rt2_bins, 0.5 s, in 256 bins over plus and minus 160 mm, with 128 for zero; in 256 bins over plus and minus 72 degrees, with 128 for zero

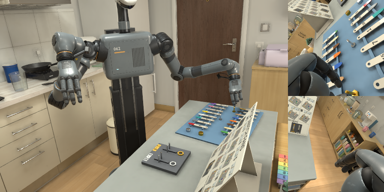R 480 -301 325, 0 0 -100, 100 0 0, 96, tips 17 -13 122, 29 106 123, 6 107 125, -18 107 121. L 307 572 67, 12 18 -98, -82 57 0, 7, tips 17 -30 124, 25 -62 125, 6 -44 75, -13 -40 66. Base. Camera 1334 -260 596, -91 24 -34, 28 96 -7

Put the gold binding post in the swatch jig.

0 128 128 128 128 128 128 0 128 128 128 128 128 128 128 128 128 128 128 128 127 128 118 128 128 158 236 128 128 128 128 128 128 128 128 128 128 128 128 128 128 128
